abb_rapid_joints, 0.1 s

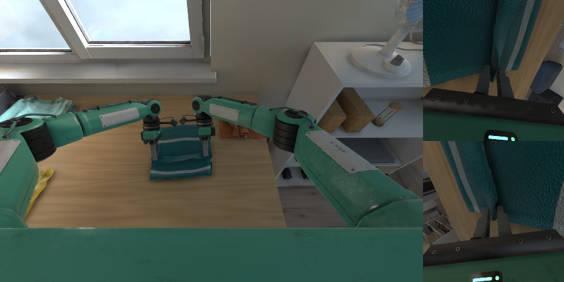R joints 66 -1 -93 47 101 -98 -45, 547 26 779, -61 -4 -79, 79 5 -61, 14. L joints 66 35 -94 73 101 -96 -49, 525 243 781, -61 -3 -79, -79 -4 61, 14. Torso joints 672. Base. Head 0 54. Camera 129 2 1453, 58 0 -81, 0 -100 0
T_ROB_R: MoveAbsJ [66.0,-0.8,-93.5,46.6,100.8,-98.3,-45.4], vmax, fine, tool0;
T_ROB_R: g_MoveTo 13.8;
T_ROB_L: MoveAbsJ [66.2,34.5,-94.1,72.8,100.9,-95.8,-49.1], vmax, fine, tool0;
T_ROB_L: g_MoveTo 13.8;
Set_torso [672.5];
Set_base [0.0,0.0,0.0];
Set_head [0.0,54.3];

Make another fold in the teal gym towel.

T_ROB_R: MoveAbsJ [66.2,-0.2,-93.5,48.1,100.3,-97.5,-44.6], vmax, fine, tool0;
T_ROB_R: g_MoveTo 29.2;
T_ROB_L: MoveAbsJ [66.3,34.9,-94.0,73.6,100.4,-95.2,-48.7], vmax, fine, tool0;
T_ROB_L: g_MoveTo 25.7;
Set_base [0.2,-0.2,0.0];
